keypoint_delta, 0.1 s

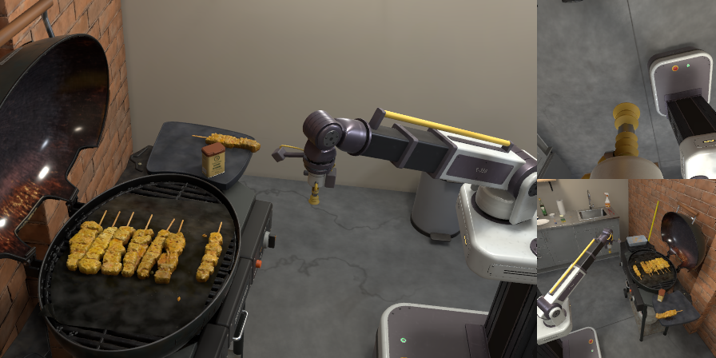R 154 960 1199, 0 100 0, 10 0 99, 40. Camera 1238, 3 60 80, 100 -5 0

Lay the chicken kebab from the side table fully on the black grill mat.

R494504518499500501502500501
